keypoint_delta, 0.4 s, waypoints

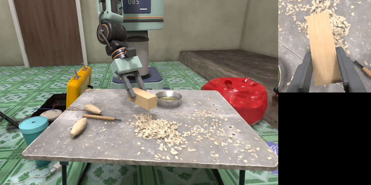R -2 211 502, 39 77 -50, -79 0 -61, 33. Camera 576, -1 36 93, 100 2 0

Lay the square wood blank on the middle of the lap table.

R507517523504500523567500554
